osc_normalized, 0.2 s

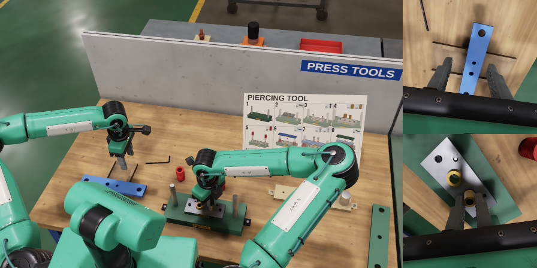R 451 -142 77, 0 -1 -100, 83 -56 1, 17. L 551 154 160, 0 0 -100, -100 9 0, 55. Base. Camera -319 -281 1231, 68 13 -72, 13 -99 -6

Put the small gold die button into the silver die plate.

[-0.002, 0.004, -0.031, 0.000, 0.000, 0.000, 1.00, 0.000, 0.000, 0.000, 0.000, 0.000, 0.000, 0.00, 0.000, 0.000, 0.000]
